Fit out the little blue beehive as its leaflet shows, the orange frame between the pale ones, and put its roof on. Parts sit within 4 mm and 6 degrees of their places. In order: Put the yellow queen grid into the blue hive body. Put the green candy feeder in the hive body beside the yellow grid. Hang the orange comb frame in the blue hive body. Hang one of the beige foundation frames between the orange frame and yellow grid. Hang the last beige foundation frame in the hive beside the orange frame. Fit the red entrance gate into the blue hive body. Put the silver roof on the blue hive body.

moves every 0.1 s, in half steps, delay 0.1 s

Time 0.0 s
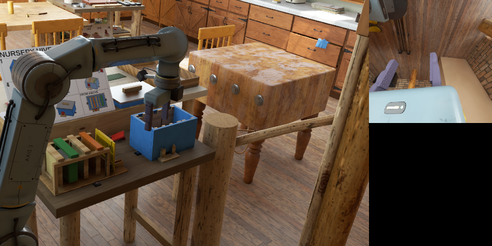C526 R496622502499600504547497588072e431582453

hold
R500496500
R500486500e500486500
R500474500e500472500
R500462500e500462500
R500454500e500460500
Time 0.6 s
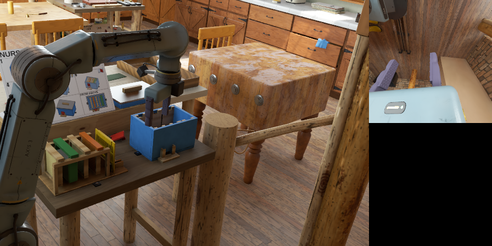C526 R496616502499600504547497588072e431577453

R500450500e500460502
R500456500e500460500
R500462500e500460500
R500460500e500460500
R500458500e500460500
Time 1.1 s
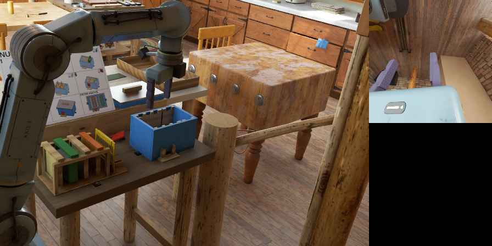C526 R496604502499600504547497588072e431566453

R500460500e500460500
R500462500e500460500
R500462500e500460500
R500460500e500460500
R500460500e500460500
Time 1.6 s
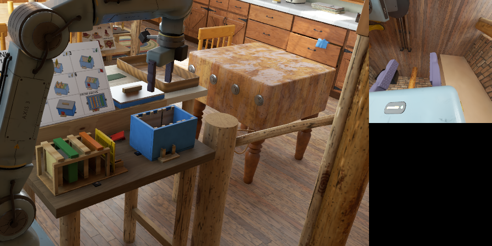C526 R496594502499600504547497588072e431557453

R500460500e500460500
R500462500e500460500
R500468500e500460498
R500478500e500464498
hold
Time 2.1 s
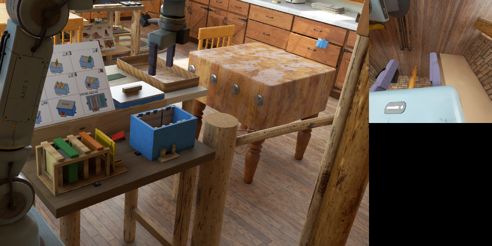C526 R496584502499600504547497588072e431544453

R500498500
hold
hold
hold
hold
B500505500
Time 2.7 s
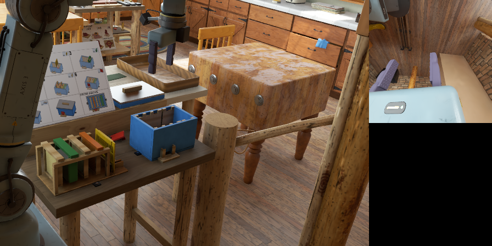C526 R496584502499600504547497588072e431544453

B500514500
B500525500
B500535500
B500543500
B500550501
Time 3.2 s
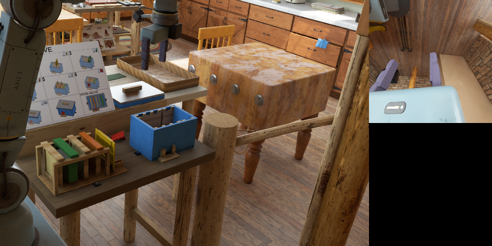C526 R488583511499600504547497588072e421544464

B500556501
B500560500
B501563500
B501564500
B500563501
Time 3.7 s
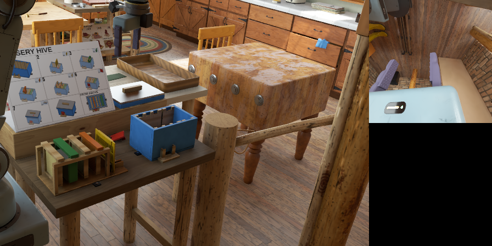C526 R467583536499600504547497588072e400544490

B500561501
B500557500
B500553500
B500547500
B501538500
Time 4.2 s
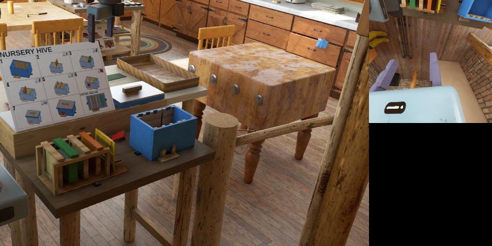C526 R446583561499600503547497588072e380544513

B501530500
B500520501
B500510501
hold
hold
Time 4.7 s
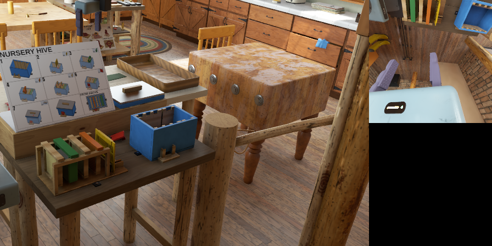C526 R438583570500600503547497588072e373544521

hold
hold
hold
hold
E490501
E466505
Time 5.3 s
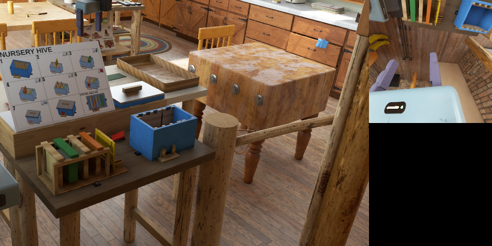C526 R438583570499600504547497588072e374544521

E433510
E402515
E382517
E377518
E390516
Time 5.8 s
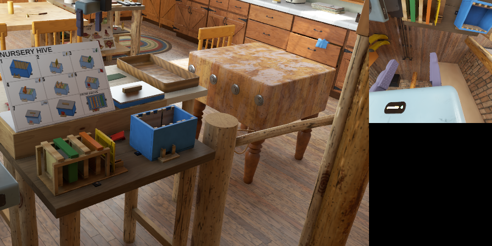C526 R438583570499600504547497588072e374544521

E419512
E454507
hold
hold
hold
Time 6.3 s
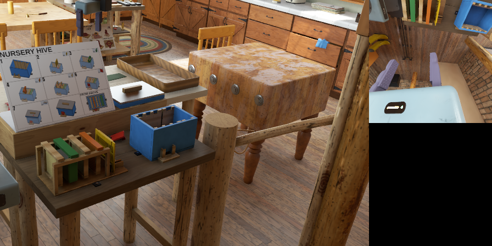C526 R438583570499600504547497588072e374544521

hold
hold
hold
R502510501502492497461
R503522502502480492500
R507540504507462485500
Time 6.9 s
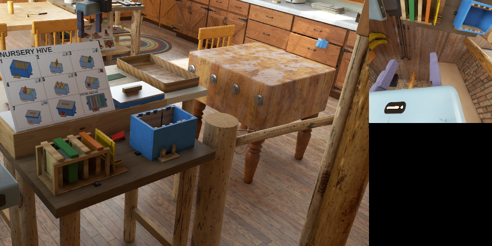C526 R438586570502600505540495592063e373543520

R510558506509446477500
R511574504509432473500
R512582507509422470500
R512580507505424473500
R509570505503434476500
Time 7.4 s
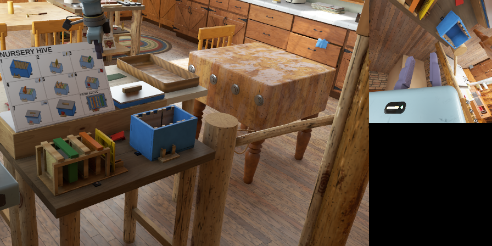C526 R442605572518597519476486596033e368542516

R505558503500448481500
R503546502498460485500
R505544503496462484500
R506550501495458481500
R506568501491444472500
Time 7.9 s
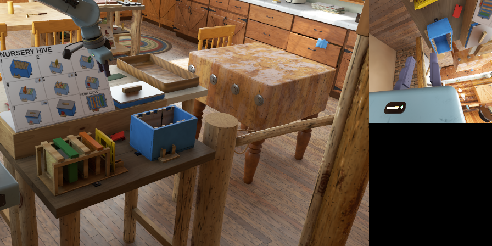C526 R443618573524594525439494579033e369542516

R508584502490432462500
R507586504490434459500
R508580502489440456500
R506576501489444456500
R507582500486442454500
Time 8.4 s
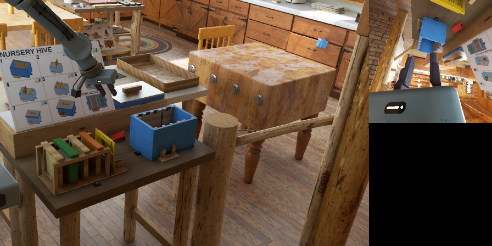C526 R445642574541584536409534525033e377544519

R507586500482442452500
R503588502479442450500
R503588502476444451500
R503578502476454458500
R503564499479462464500
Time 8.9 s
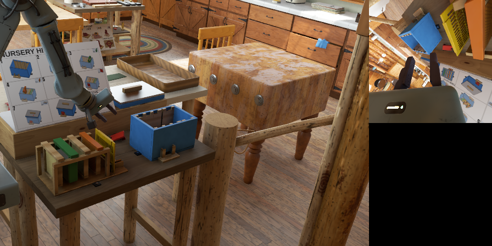C526 R447663574554572544430567475033e393551528

R500544500487474476500
R500526500492484486500
R500514500495492492500
hold
hold
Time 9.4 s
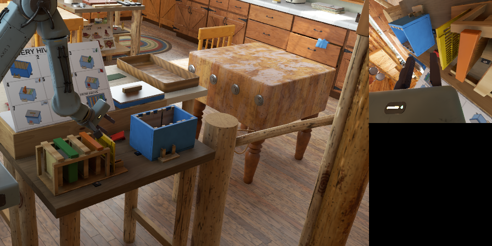C526 R447672574557567548449574457033e402559538

hold
hold
R498512503
R493524508
R489538514499500497500
R488546516e532540540
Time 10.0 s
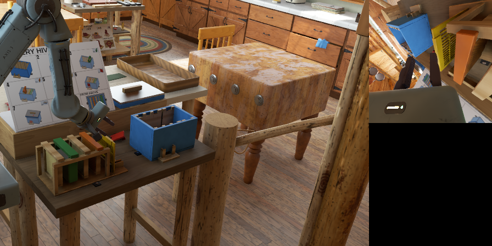C526 R446677576558567547449575457033e405563543

R496546514498500499500e532540533
R507536509e528532524
R508524507e519524516
R506516506e511516509
Re505508503
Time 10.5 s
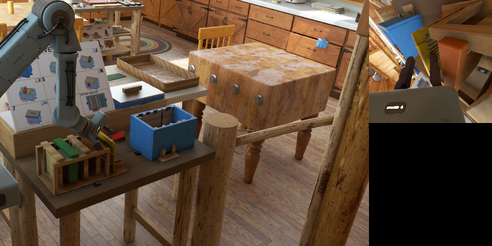C526 R446686579558567547450575456033e412571549

R502500501
hold
hold
R500500500500500500482
hold
hold
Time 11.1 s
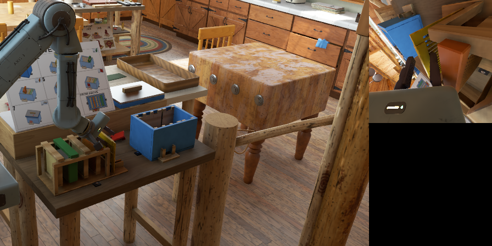C526 R447686579558567547450575456024e412571549

hold
hold
hold
R500502500500500500494
hold
hold
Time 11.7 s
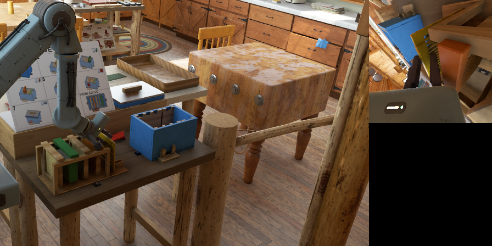C526 R447686579558566547450575457019e412571549

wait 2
R500490500
R500474500
R500446500
R504426505
R517414515
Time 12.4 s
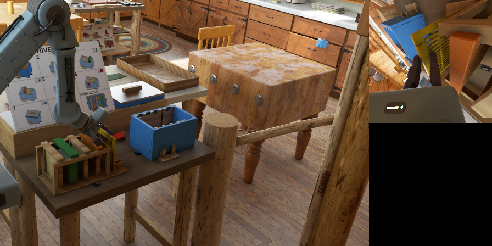C526 R447680579558566547450575456019e407566545

R532414528
R546420539
R557430548
R562436551
R563438554
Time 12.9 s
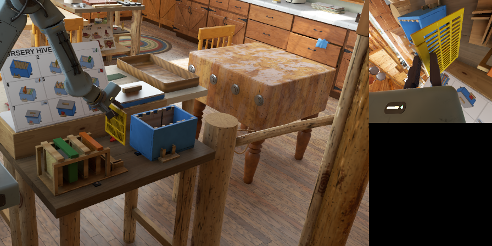C526 R456658587558567547450574456019e394554537

R567446559
R570458563
R573472569
R572482571
R573492572
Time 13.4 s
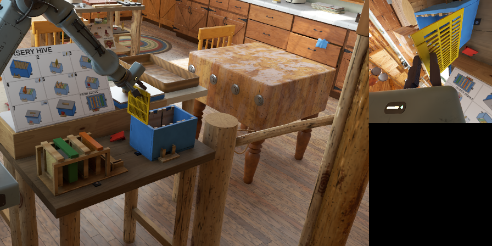C526 R477644606558567547449574456019e400560544

R573500572
R573504572
R572504574
R566504568
R559506561501498498500e538566542
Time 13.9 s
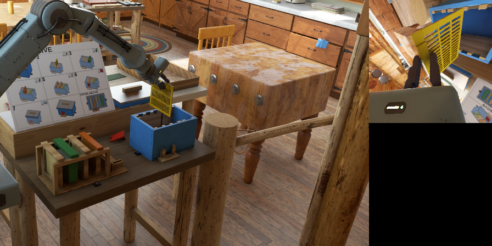C526 R497644626558567547449574456019e413577556

R543516545
R527526528
R515528514
R507520504
R500510500
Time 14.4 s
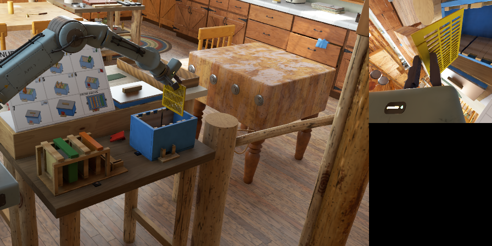C526 R506649635558567547450575456019e418587562

hold
hold
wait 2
R498502496499500497500
R495506492499500495500
R495508497499500495500
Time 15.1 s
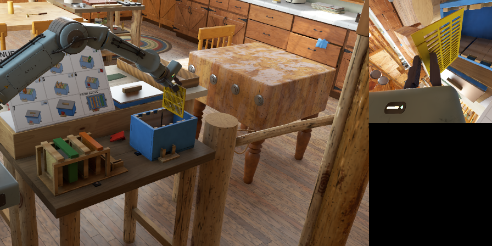C526 R506650634559566547451575456019e417587562

R497510501498500496500
R499510502
R497506501
R497504501
R498504503501500503500
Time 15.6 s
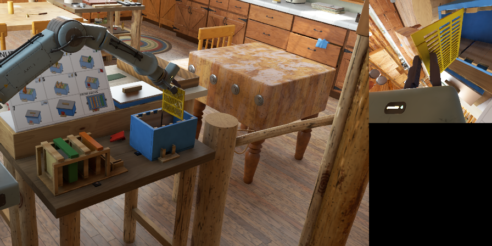C526 R505652634560565546453576455019e416587563

R500508500502500504500
R502510497505500503500
hold
R500502500
hold
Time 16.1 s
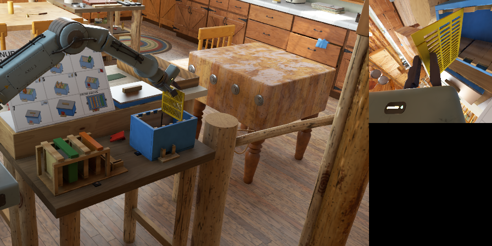C526 R505654634559565548451576457019e418588562

hold
hold
hold
R500518500
R500542500
R503570499
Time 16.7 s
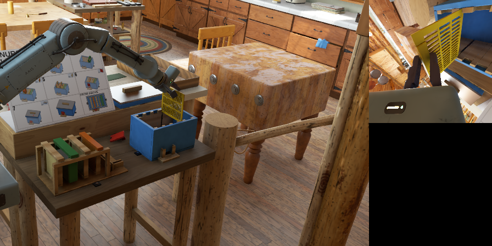C526 R505657634559565548452576457019e418588562

R501586498
R501584498
R501572498
R501558498
R501548498
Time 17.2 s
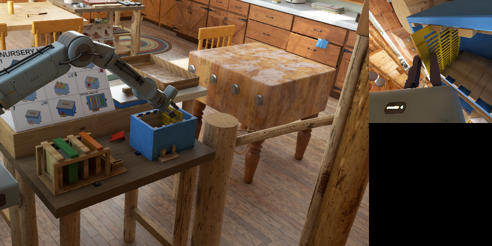C526 R506679634559565548451576457019e424600566

R501534498
R501522498
R500512500
hold
hold
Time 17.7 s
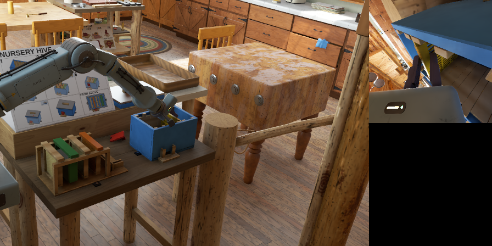C526 R506685634559565548451576457019e425604567

R500500500500500500510
R500500500500500500506
hold
hold
hold
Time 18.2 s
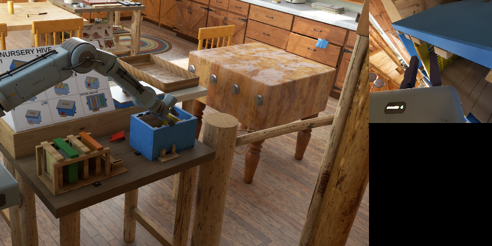C526 R506685634559565548451576457025e425604567

hold
R492492493
R485484486
R475472480
R469464474501500503520
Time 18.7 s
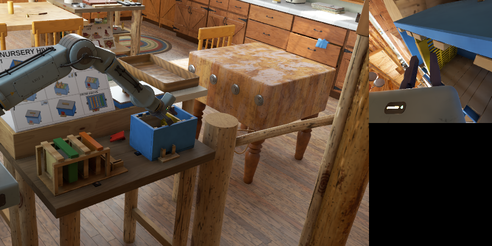C526 R502681631559565548451576457025e423598566

R465466472504508509500
R465472469507518516500
R457478470511528528500
R452478464515538537500
R442478456517550545500
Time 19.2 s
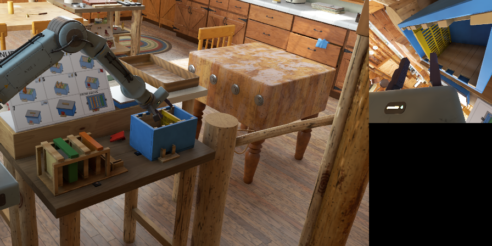C526 R493674623555571544434569472045e417587562

R433478453518558551500
R430478449517564552500
R431480447513568552500e433460514
R429482448510572550500e427470524
R428484450506574548500
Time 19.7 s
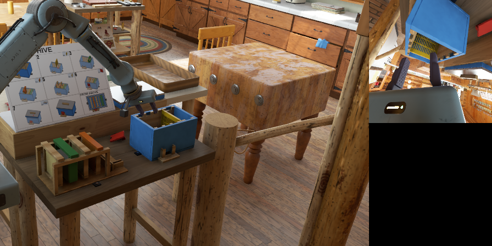C526 R473668608537589526410526536045e399572563

R430488449501574545500
R430494449496574542500
R430496449491574539500
R436498452487572534500
R442502456486566527500
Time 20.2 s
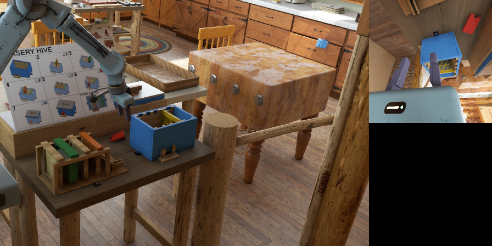C526 R454666594512599506452501587045e385569568

R448504462487558522500
R459504468487548518500e478510522
R466504475487538513500e480512521
R469506477488534512500
R471506475488534509500
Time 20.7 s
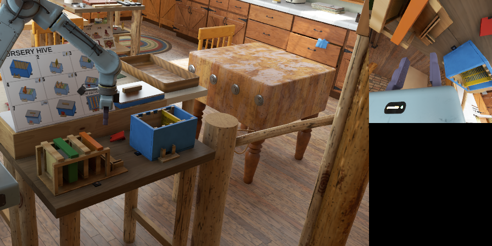C526 R443667586497600494490506599045e380570572

R462508470485544510500
R449510465479554511500
R443512459475562511500
R442514456473564510500
R448514459474558505500e474528531
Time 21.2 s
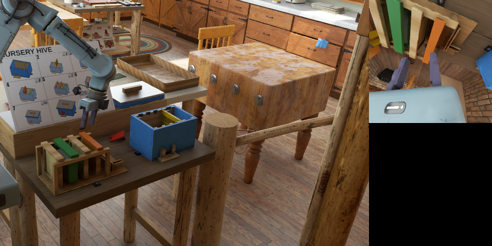C526 R429670575480596480542527587045e373575579

R455512466476550504500e475528529
R464510474482538503500
R473508479485530502500
R480506486490520501500
R488504493495512501500
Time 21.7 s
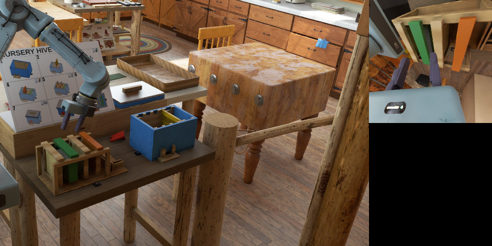C526 R420672568470592473568540562045e368580584

hold
hold
hold
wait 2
R502506492
R506514483
